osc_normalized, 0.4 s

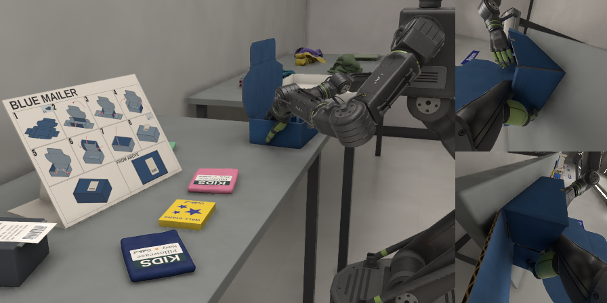R 467 -141 49, 87 -7 -49, 9 100 1, 0, tips 15 44 122, 21 56 121, 4 56 119, -12 73 122, -28 75 109. L 470 119 27, 58 -7 -81, 9 100 -2, 5, tips 20 -41 124, 21 -61 123, 4 -61 124, -13 -61 121, -27 -65 109. Base. Camera 54 1624 466, 33 -90 -30, -94 -34 -1

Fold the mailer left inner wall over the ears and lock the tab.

[-0.004, -0.001, 0.003, 0.000, 0.000, 0.000, 1.00, 0.000, 0.000, 0.000, 0.000, 0.000, 0.000, 0.000, 0.000, 0.000, 0.000, 0.000, 0.000, 0.000, 0.000, 0.000, -0.008, 0.002, -0.061, -0.008, -0.005, 0.001, 1.00, 0.015, -0.013, -0.016, 0.001, 0.007, -0.005, 0.000, 0.000, 0.000, 0.001, -0.010, 0.005, 0.000, 0.000, 0.000, 0.000, 0.000, 0.000]
